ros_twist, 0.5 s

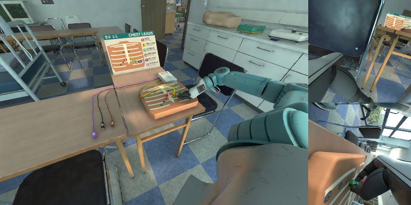R 441 -544 781, 82 7 -57, -9 100 0, 1, tips 19 36 123, 18 58 125, 7 45 63. L 208 114 569, 6 -82 -56, -100 -7 -1, 96, tips 15 12 123, 21 -106 124, 4 -106 125. Base. Head -48 42. Camera 209 -62 1186, 50 -55 -67, -74 -67 0

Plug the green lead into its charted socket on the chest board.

right_twist: {linear: {x: -0.025, y: -0.002, z: 0.023}, angular: {x: 0.00, y: 0.00, z: 0.00}}
right_gripper: {position: 0.006}
right_thumb: {thumb_x: -0.003, thumb_y: -0.047, thumb_z: 0.013}
right_index: {index_x: -0.009, index_y: 0.048, index_z: 0.015}
right_middle: {middle_x: 0.000, middle_y: 0.000, middle_z: 0.000}
left_twist: {linear: {x: 0.000, y: 0.000, z: 0.000}, angular: {x: 0.00, y: 0.00, z: 0.00}}
left_gripper: {position: 0.096}
left_thumb: {thumb_x: 0.000, thumb_y: 0.000, thumb_z: 0.000}
left_index: {index_x: 0.000, index_y: 0.000, index_z: 0.000}
left_middle: {middle_x: 0.000, middle_y: 0.000, middle_z: 0.000}
cmd_vel: {linear: {x: 0.000, y: 0.000}, angular: {z: 0.000}}
head: {pan: 0.00, tilt: 0.00}
